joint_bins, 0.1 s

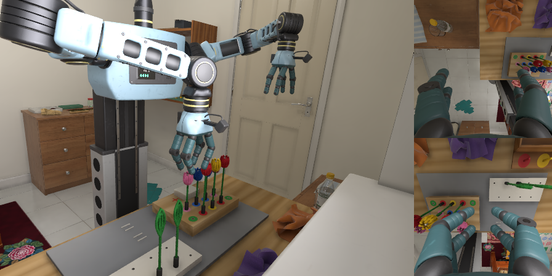R joints 97 41 -106 110 -88 77 -22, 432 -125 234, 0 1 -100, 1 -100 -1, 27, tips 19 -22 131, 19 22 131, -19 22 131, -19 -22 131. L joints 135 67 -120 108 -71 97 -52, 428 315 404, 0 0 -100, 0 -100 0, 112, tips 19 66 131, 19 -66 131, -19 -66 131, -19 66 131. Torso joints 792. Base. Camera 825 -554 465, -61 74 -27, 76 65 7

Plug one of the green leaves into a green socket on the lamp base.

128 136 128 124 128 129 115 63 128 128 128 128 128 128 128 128 128 128 128 128 128 128 128 128 128 128 128 255 128 128 128 128 128 128 128 128 128 128 128 128 128 128 128 128
